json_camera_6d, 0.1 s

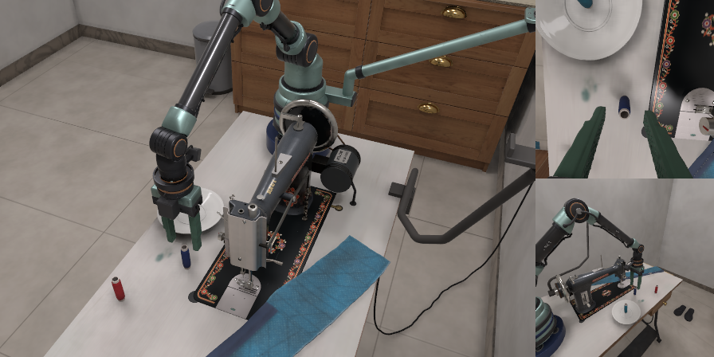R -162 119 940, -1 75 66, 93 25 -28, 45. Camera 789, 1 -75 -66
{"arm": {"position": [-0.162, 0.119, 0.940], "rotation": [0.376, -0.609, 0.698, 0.926, 0.253, -0.279], "gripper": 0.045}}

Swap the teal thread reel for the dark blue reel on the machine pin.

{"arm": {"position": [-0.163, 0.139, 0.955], "rotation": [0.376, -0.607, 0.700, 0.926, 0.253, -0.279], "gripper": 0.045}}
